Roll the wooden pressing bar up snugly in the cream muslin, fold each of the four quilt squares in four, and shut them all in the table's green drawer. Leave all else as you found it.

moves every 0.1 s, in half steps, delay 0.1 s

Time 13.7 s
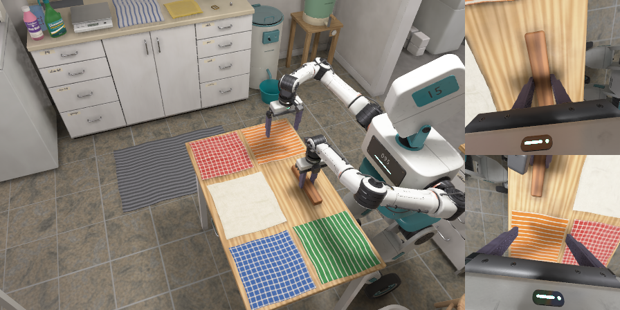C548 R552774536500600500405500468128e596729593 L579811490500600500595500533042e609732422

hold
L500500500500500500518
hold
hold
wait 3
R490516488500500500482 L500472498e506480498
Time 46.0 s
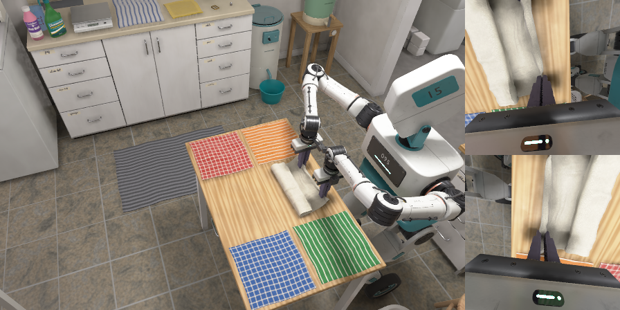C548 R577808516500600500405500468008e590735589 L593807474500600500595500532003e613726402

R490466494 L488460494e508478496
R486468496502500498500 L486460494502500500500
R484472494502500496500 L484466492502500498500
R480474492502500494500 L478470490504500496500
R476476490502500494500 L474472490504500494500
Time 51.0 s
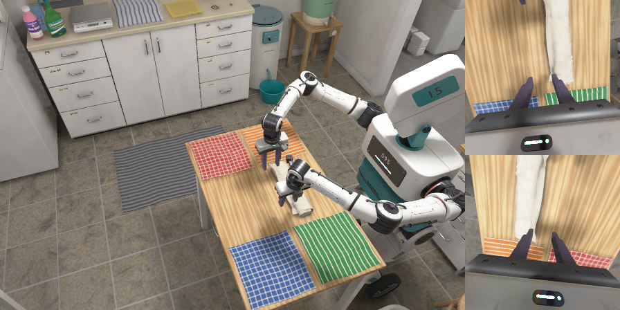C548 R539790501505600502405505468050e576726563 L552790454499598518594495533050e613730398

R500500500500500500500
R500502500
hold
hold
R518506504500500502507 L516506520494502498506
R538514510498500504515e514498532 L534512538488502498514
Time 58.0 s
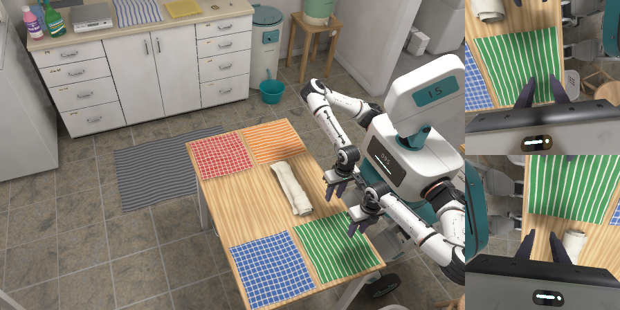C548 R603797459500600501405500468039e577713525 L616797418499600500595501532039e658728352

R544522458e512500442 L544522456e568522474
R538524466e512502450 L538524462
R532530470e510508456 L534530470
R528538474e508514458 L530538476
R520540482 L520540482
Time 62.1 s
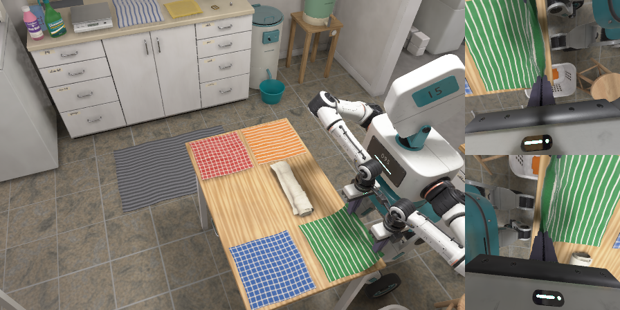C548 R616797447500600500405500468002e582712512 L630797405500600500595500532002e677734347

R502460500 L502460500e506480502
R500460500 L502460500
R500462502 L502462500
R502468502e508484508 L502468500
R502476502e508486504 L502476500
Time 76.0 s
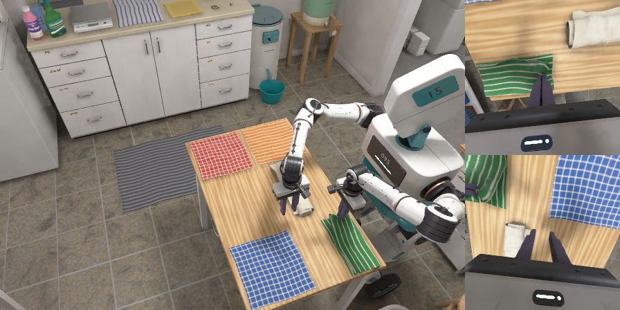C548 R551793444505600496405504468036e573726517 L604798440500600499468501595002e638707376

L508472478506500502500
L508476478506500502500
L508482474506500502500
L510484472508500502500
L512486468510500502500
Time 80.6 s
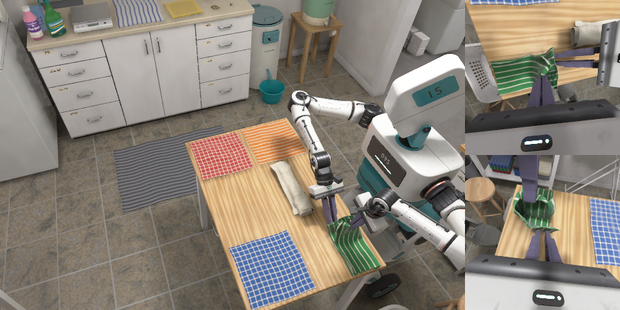C548 R596802433521577439405500468013e569741547 L609788424491596525469474591002e667721352

R506474482e500480484 L504500492510500502500
R508474478 L506500488510500504500
R510476474 L506502482510500504500
R508480476 L506502480508500502500
R506484480 L506502484508500502500
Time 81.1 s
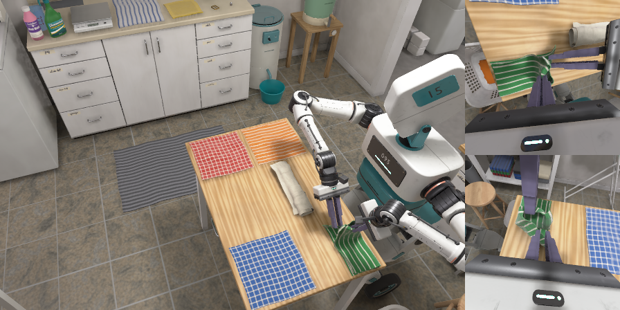C548 R598795427521577440405500468013e569736541 L611789420489593534470465588002e675728348

R504490490
hold
L500500500
hold
hold
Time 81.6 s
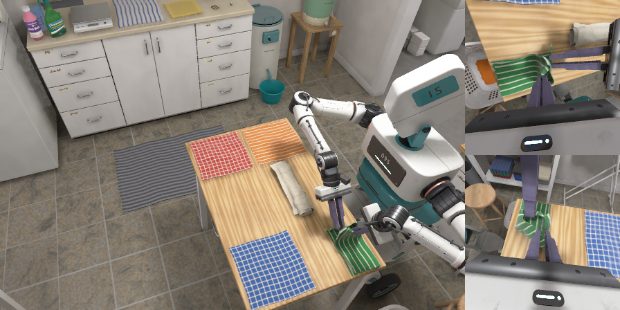C548 R599794426521577439405500468013e569736540 L611789419488593535470463588002e678729348

hold
hold
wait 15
R498498502500500500505
R490490508504496500500
R480480516508488500511
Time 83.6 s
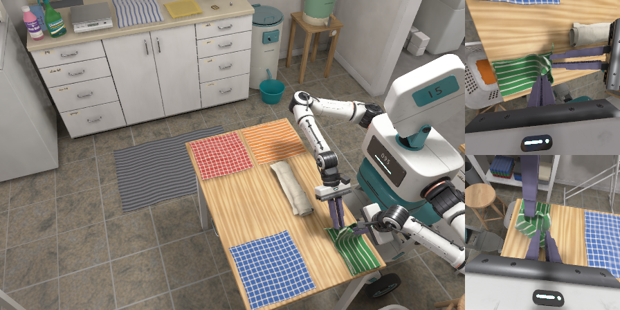C548 R598793427522577441406501467018e569736540 L611789419488593535470463588002e678729348

R476476520512484500500
R476478520512482500504
R480486512512480500500
R482496504512480498503
R484500500510478498500
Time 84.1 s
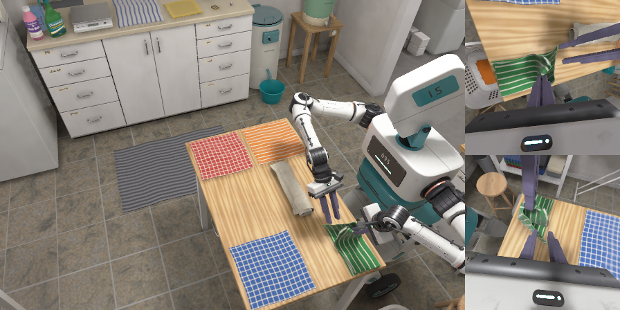C548 R592789430531583454413506451031e568736537 L611789419488593535470463588002e678729348

R484502498510478498504
R484504498510478496500
R484504498508476494500e504502456
R484504498508474494500e506504452
R486504496508474494505
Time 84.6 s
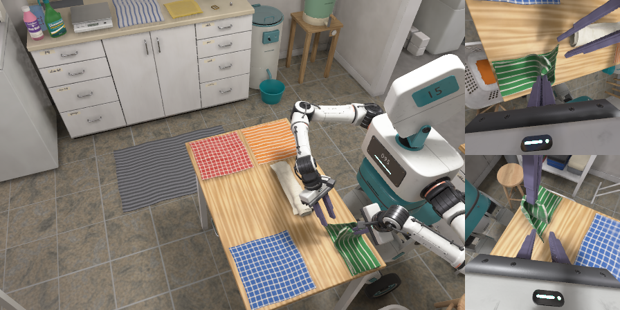C548 R587789430544585470427514433035e569739525 L611789419488593535470463588002e678730348

R488506496506476494500
R486506496504476494500
R486504498504476494500
R488504498504478492504
R490504498502480492500
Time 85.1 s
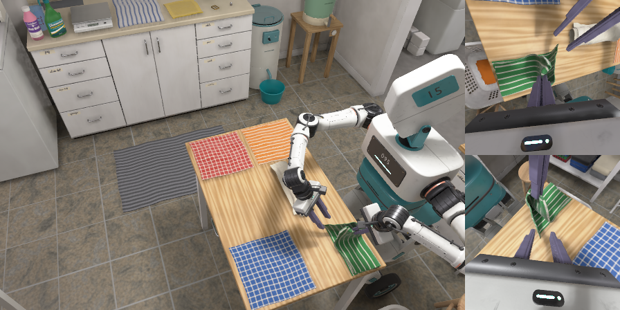C548 R584791429555582485445522419044e572742510 L611789419488593535470463588002e678729348

R490506498502482494500
R490504498502486494500
R494502498502488496500
R496502498500492498500
hold
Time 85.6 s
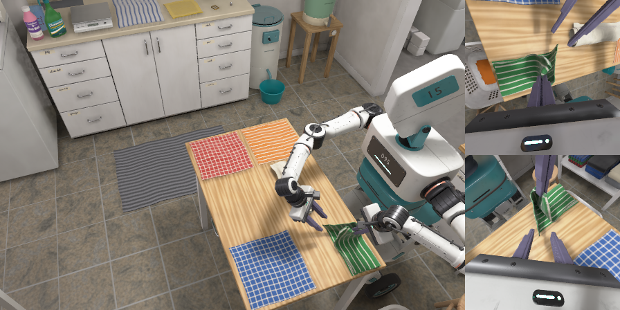C548 R582791429561579493457526413044e577744499 L611789419488593535470463588002e678729348

hold
hold
hold
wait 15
R508504508498498500497
R516510514496496500500
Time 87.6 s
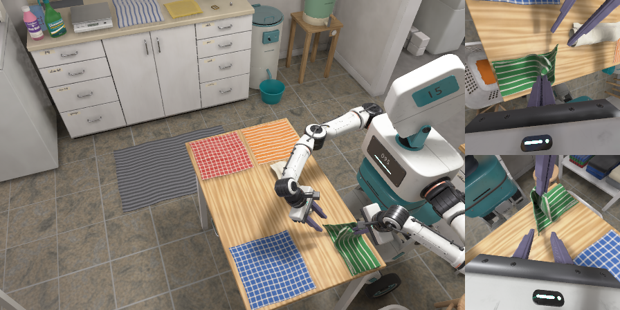C548 R583792429561579493458525413044e576744500 L611789419488593535470463588002e678729348

R518516516496494500500
R520518514496494500500
R522520508e490506522
R522522502e494504514
R520524498 L500500500
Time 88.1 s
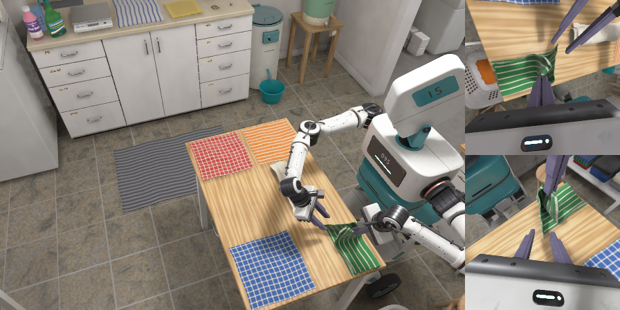C548 R588797432561579493461522411041e573747507 L611789419488593535470463588002e678729348

R518526498
R516522498
R514518498
R508510498
hold
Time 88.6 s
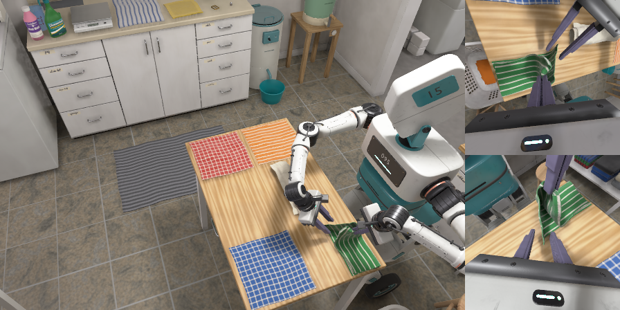C548 R592802432561579493461523411041e573750508 L611789419488593535470463588002e678729348

hold
hold
R500500500500500500460
hold
hold
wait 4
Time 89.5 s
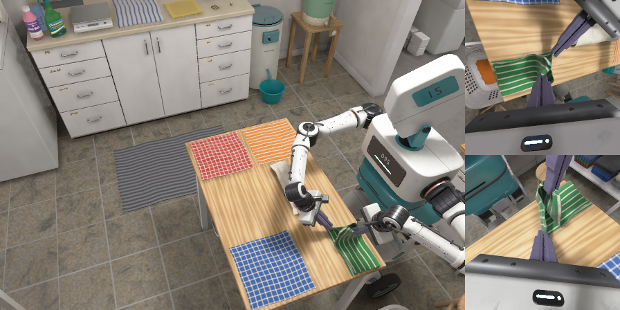C548 R592802432561579493461523411002e573750508 L611789419488593535470463588002e678729348

hold
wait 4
R504490494496500500500
R506480488490500502500 L500500498502500502500
R508474486486498504500 L500500498504500502500
R510474484486498504500 L500500498504500502500
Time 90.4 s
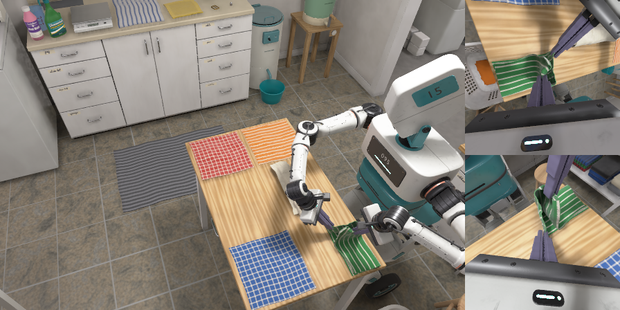C548 R593799430560580489461516409002e572748510 L611789419487592537470461587002e679730347

R510472482484498504500 L500500498504500500500
R512470480484498506500 L502500498504500500500
R512474480482498506500 L502502496506500502500
R512476478482498506500e496490512 L502502496506500502500
R512480478482498506500e496490510 L502502494506500502500
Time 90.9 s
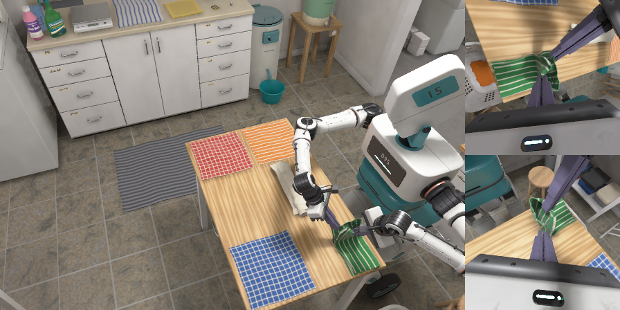C548 R596792424556580477462500407002e571746513 L612789418486590541471457585002e682733347

R514484476482498506500e498492510 L502502490506500502500
R516488472480496508500 L506504486508500504500e528524498
R516486470478496508500 L506504482510500504500e538524496
R518486468478496510500 L508504480512500504500
R518490470478496508500 L508508478510500504500
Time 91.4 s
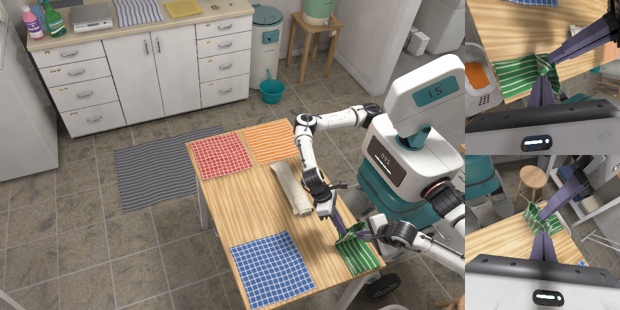C548 R601788417550579464466480408002e570745515 L613790414483586549472449581002e690739346

R514492474482498508500 L506506480508500502500
R510494482486498506500 L504504486506500502500
R506496490492498504500 L502502492
R502498496 L502502498502500500500
L500500500
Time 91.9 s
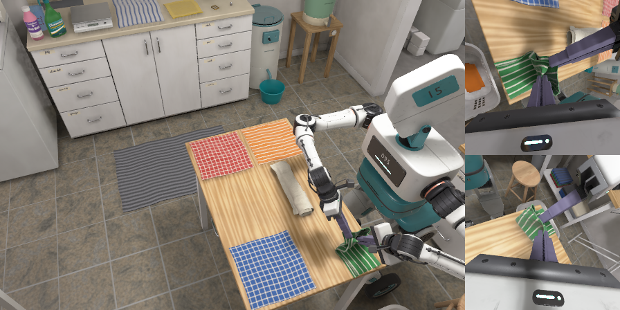C548 R603786412547577457469469410002e570745516 L614791411482583553473444579002e695743346

hold
hold
hold
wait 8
R502502492496500500500 L504506492502500502500
R506504486494498502500 L506512484504500502500
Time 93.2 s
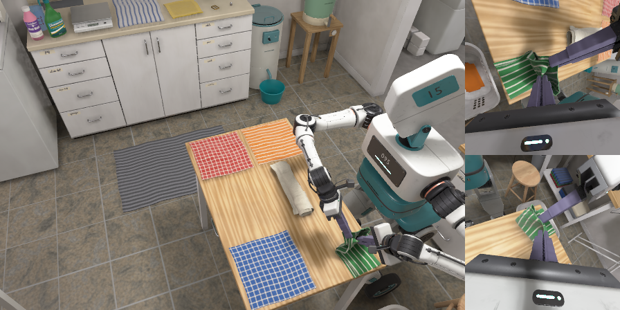C548 R603786412547576456469468410002e570746516 L614791410482583553474444578002e696743346

R508506482492498504500 L508516480508500502500
R508506478492498504500 L510518478508500502500
R508508478492500502500 L510520476506500502500
R508508478490500502500 L510522476506500502500
R508510482492500502500 L508522480506500502500
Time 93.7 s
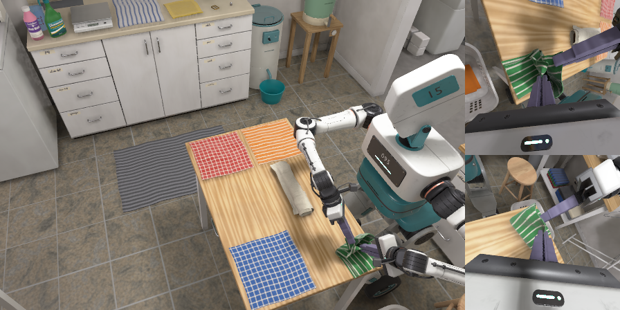C548 R605788406546574451471461413002e571748513 L617796404480578559475438574002e703749347

R506512482494502502500 L506524482504500502500
R508514482494502502500 L506526482504500502500
R508516482492502502500 L506528482
R506518482494502502500 L506528484504500500500
R504518484494502500500 L504526484
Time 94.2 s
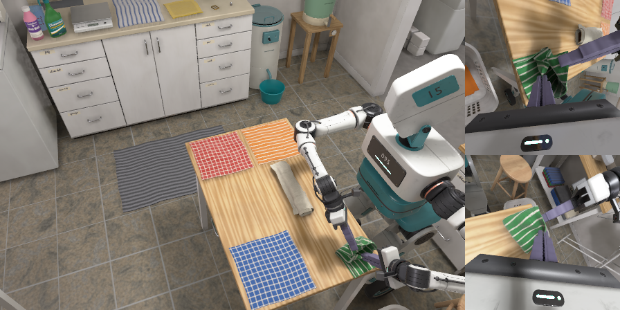C548 R607792401544572446471455416002e571752512 L618803399479576562476434572002e707751348

R504516486494502500500 L504524486502500500500
R504512490 L504518490502500502500
R502506494 L502510496
hold
hold
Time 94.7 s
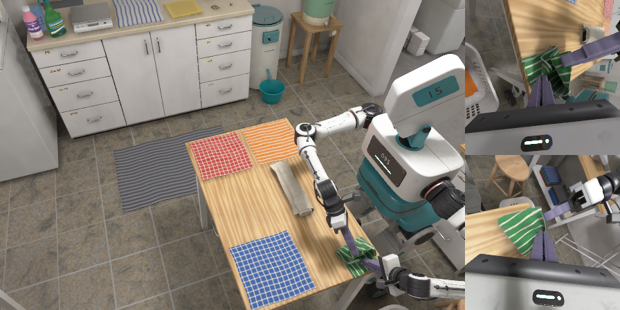C548 R608795399543571444470453417002e572754511 L619807397478574563476433571002e709752349

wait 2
L500500498500500500510
L500498498500500500507
L500496498500500500515
R500500498 L500496496
L502498494502500500510
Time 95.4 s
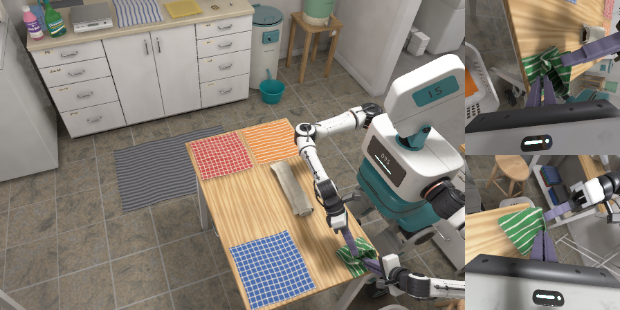C548 R608795399543571444470453417002e572754511 L619807397479575563476433571008e709752349

R502502498 L504498492
R502504498 L504500490
R502506496e500494500 L506502484
R502506494e502498494 L508504478
R504506492e502500496 L508502476
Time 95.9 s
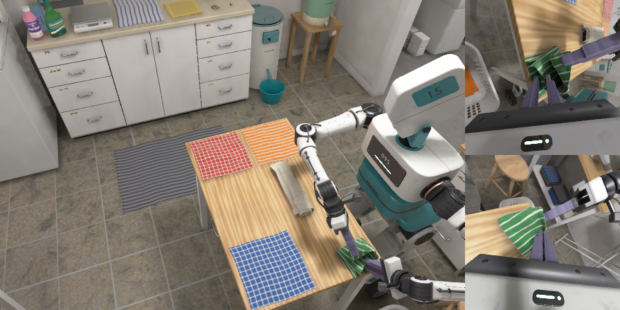C548 R608796398543571444470453417002e572754510 L620807394479574564476433570018e710753349

R504508492 L508502478
R504512492 L508502476
R504510492 L508498476
R504512490 L508498478
R504514488 L506496478498500500500
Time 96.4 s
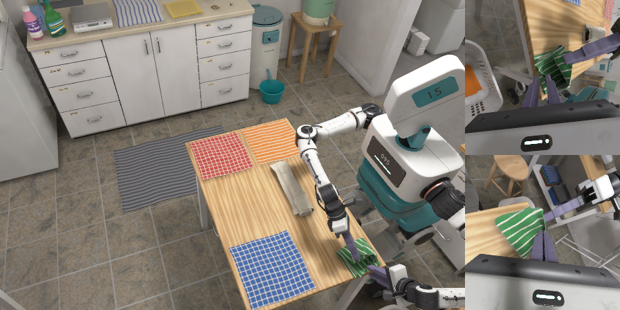C548 R609798396544571444470453417002e573755508 L623807387478574564477433570018e712754350

R504516490 L504492478496502500500
R504516490498500500500 L500484480492504502507
R504516490496502500500 L496470480484510504500
R504516490496502500500 L490458480478514504512
R504516492496502498500 L488456482478516504500
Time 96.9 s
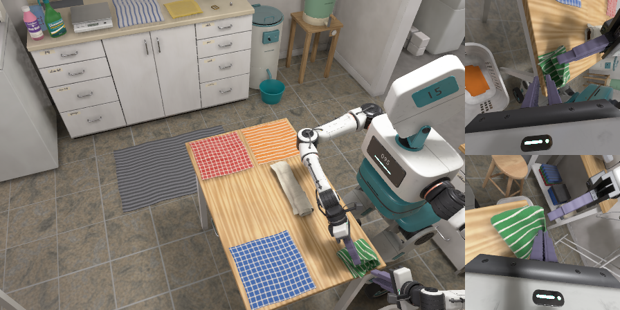C548 R611803393543570443470452418002e574758506 L623802381480579558482439577026e710753349

R504512494 L490462486480514504500
R502506496 L494478492488508502500
hold
hold
hold
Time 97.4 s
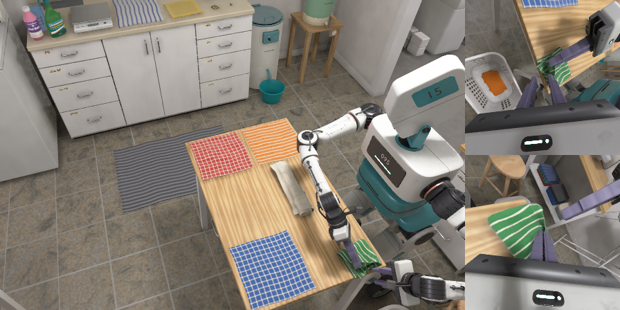C548 R611805392543569442469451419002e574760506 L621795379483585550489448585030e707751348

hold
L500500500
R496504502
R492508506
R490508506498500500510
R490502502498500500506
R492496496500500500516
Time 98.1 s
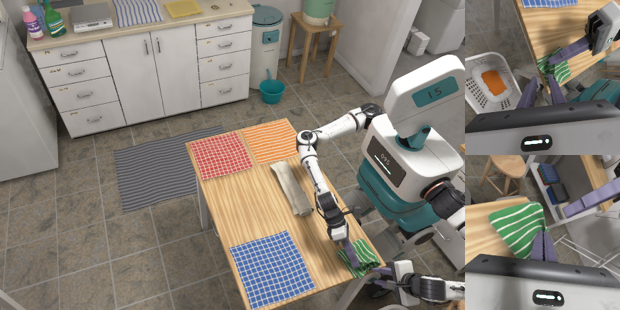C548 R610806393543568441469450419002e574761507 L621795379483585550489448585030e707751348

R496492492
R500492488500500500508
R502496484
R502498480
R506498474
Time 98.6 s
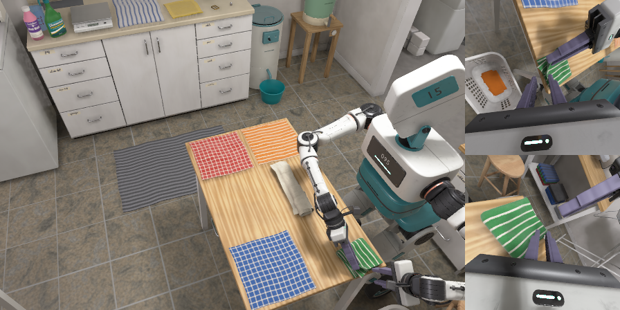C548 R609804390544568441468450419020e575760504 L621795379483585550489448585030e707751348

R504494478
R500486488
R494470496502500502504e502476490
R490456500504498502500e502464488
R488454502504498502500e502466490
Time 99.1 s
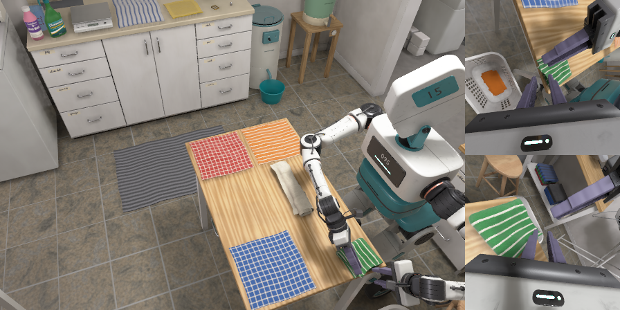C548 R609800386543569442469451418024e577756500 L621795379483585550489448585030e707750348

R486468504506500502500e502474492 Le500502500
R482480510508502500504e500478496
R476488518512504500500
R468490528516510500500
R464494538520514498500
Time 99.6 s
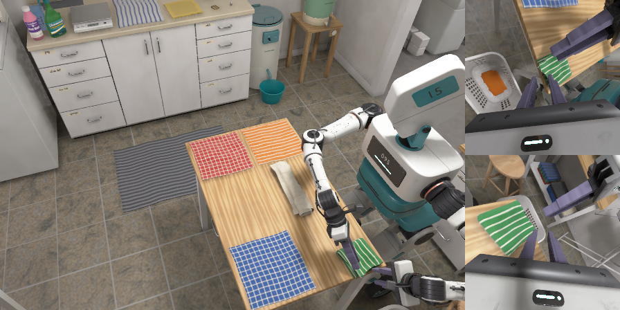C548 R604793389542574447468458415028e577749500 L621795379483585550489448585030e707750348

R460496546522518498503
R456496552524520500500
R454496556524524500500e490460526
R454496558526526500500
R454496558524526500503
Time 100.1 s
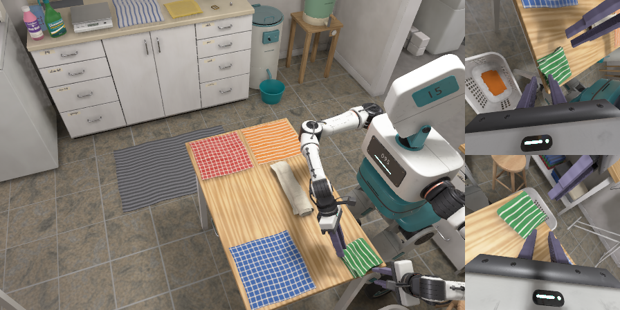C548 R592791402533584457451476416031e574741507 L621796379483585550489448585030e707751348

R456496556522528502500
R458498554522528502500
R462498550520526502500
R466498542516522502500e498474520
R472498534512518502500
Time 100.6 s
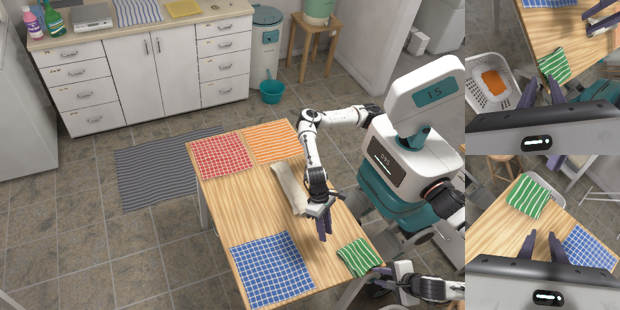C548 R581790417522592467431491428034e572734514 L621795379483585550489448585030e707751348

R482498524508512502503
hold
hold
hold
hold
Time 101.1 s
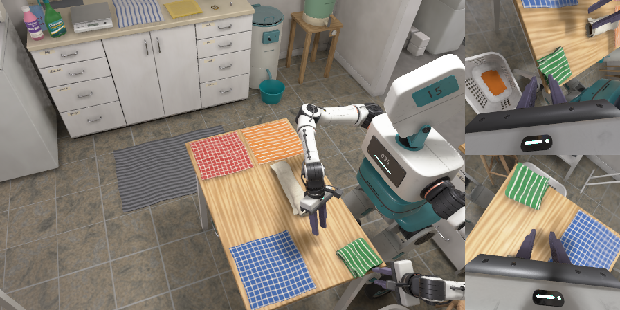C548 R578790421519593470426493433037e572732516 L621795379483585550489448585030e707750348

hold
B501500505
B507500520
B514500537
R500502498502500500500 L500502498 B519501548
R500502498 B519501546
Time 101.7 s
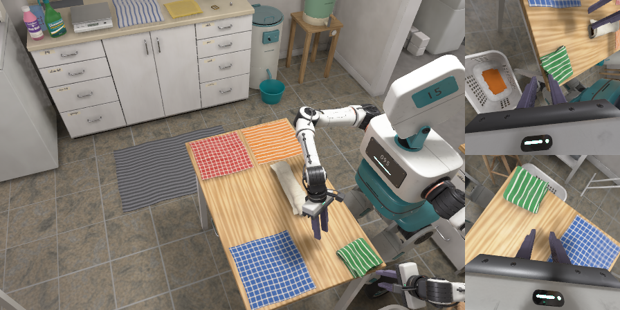C548 R579790412521593471431493428037e565732504 L625795374479585548483448584030e715750350

B514501534
B506500516
R498498504 L500498502
hold
hold
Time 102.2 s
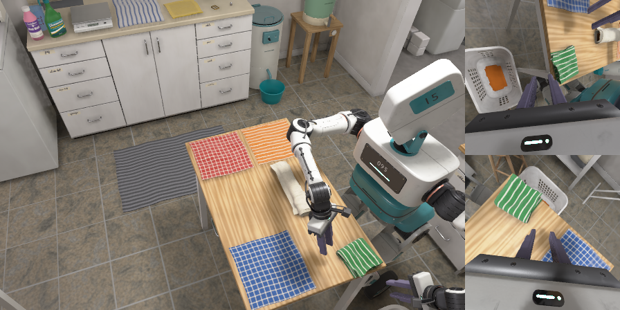C548 R581790403523594474438494422037e561732495 L630795368475585547476448582030e720750351

hold
hold
R496502504502502500500 L490500502496506502500
R490504506504506500500 L478502504492514504500
R486504508506508502500 L472502506488518506500
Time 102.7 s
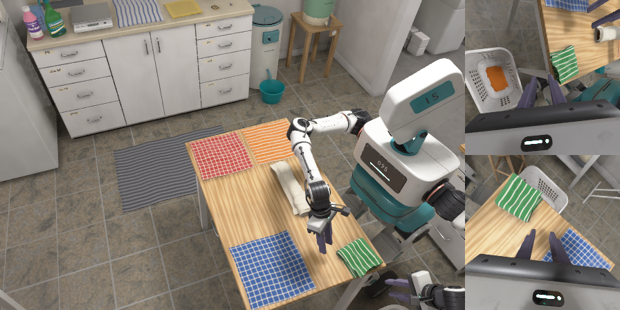C548 R580791403523594475436495423037e561732495 L628795368476586545481450584030e717749350

R486504510506508502500 L472502506486520506500
R488502510506508502500 L470502506486522508500
R486502510506510502500 L466502508486522508500
R484504510508510502500 L464502508484524508500
R484504512508510502500 L464502508484528506503
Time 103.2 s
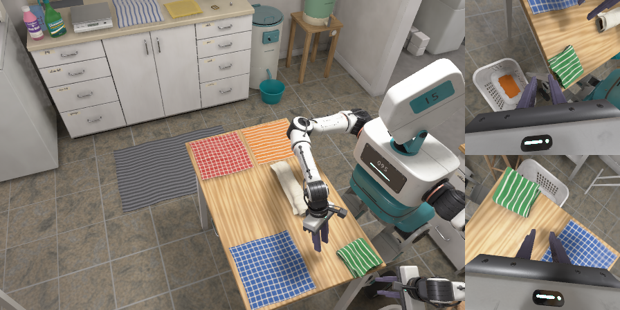C548 R576791406519596479430498429037e561731495 L619796370479590538503462592030e708744347

R484504512508510502500 L462502508484530506500
R482504512508512504500 L460502508484530506500
R482504512508512504500 L460500508484530506500
R482504512508512504500 L460502508482532506500
R482504512508512504500 L458502508482532506500e446476498
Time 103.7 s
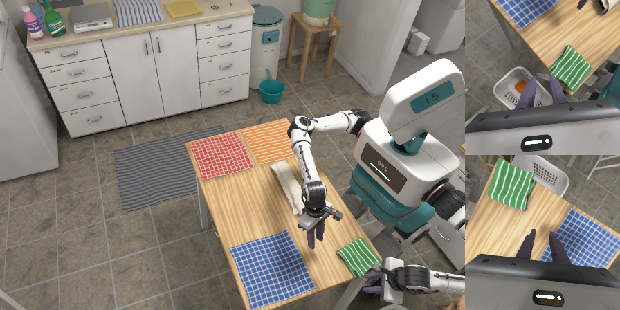C548 R571793409514598484422501437037e561730495 L609797373484594529532477592033e694739345

R482504514508514504500 L458502510484532504500e442472502
R482504514508514504500 L458502510484534502500
R480506514508512504500 L456502510484534502500
R480506512506512504500e502490500 L456502510486534502500
R482506514506514504500 L456504510486534502500
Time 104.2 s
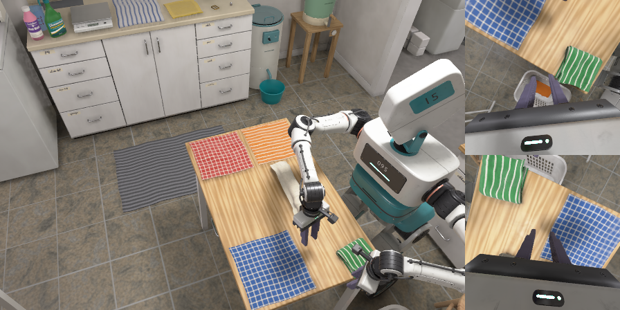C548 R566794413509599490415502447037e562728495 L597797375490598519560491579033e677733346

R482506514506512504500 L458504510486532500500
R480506514508512504500 L458502508486532500500
R480506514506512504500 L458504508488530500500
R482508512506512504500 L460504510490530500500
R482508512506510504500 L460504508490528498500
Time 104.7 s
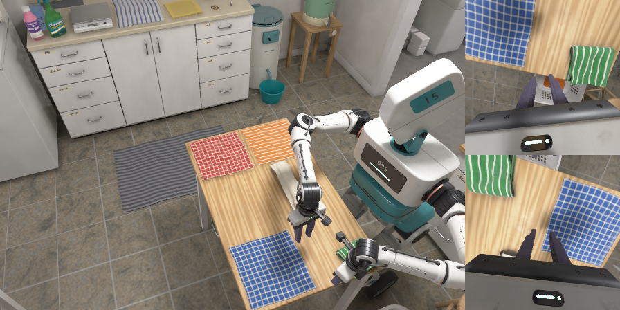C548 R561796417504600495409502458037e562727495 L585798378495599510581498559033e661730350

R482508512506510504500 L460504508490526498503
R484510514504508504500 L462506508492522498500
R484510512504508502500 L464506508492520498500
R484510512504508502500 L466506508492518498500
R484510512502506502500 L468506508494516498500e464494524
